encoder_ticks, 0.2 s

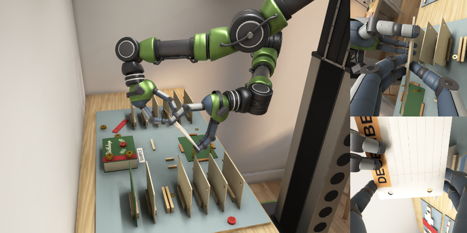R joints -59 10 73 84 58 105, 525 170 1034, 78 9 -62, -62 7 -78, 104, tips 0 -60 145, 12 61 147, -12 61 147. L joints -22 43 41 154 98 7, 557 116 1059, -66 52 -55, 70 15 -70, 2, tips 0 10 145, 12 -9 147, -12 -9 147. Torso joints 817. Base. Camera 726 867 1484, -21 -85 -48, -97 23 1
1375,2159,2884,3001,2710,3248,104,0,-60,145,12,61,147,-12,61,147,1797,2533,2512,3797,3159,2123,2,0,10,145,12,-9,147,-12,-9,147,817,0,0,2048

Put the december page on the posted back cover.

1368,2158,2871,2994,2718,3263,90,0,-44,147,12,48,148,-12,47,148,1797,2542,2504,3796,3160,2122,10,0,15,145,12,-14,147,-12,-14,147,817,0,0,2048
